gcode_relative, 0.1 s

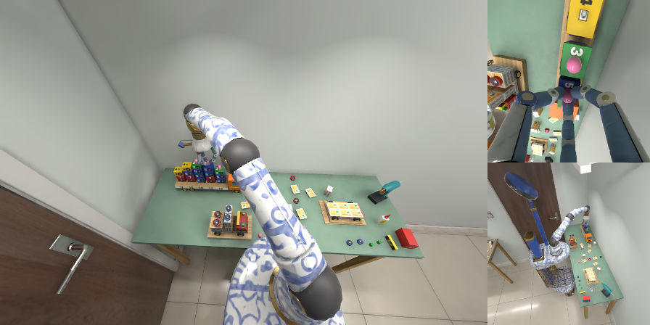R 531 363 209, -8 -6 -100, 94 -33 -5, 12, tips 0 -15 145, 12 5 145, -12 6 145. Base. Camera 18 156 800, 66 4 -75, 6 -100 0

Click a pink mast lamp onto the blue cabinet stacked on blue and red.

G91 G1 X0.0 Y0.0 Z0.0 A0.0 B0.0 C0.0 S0.0
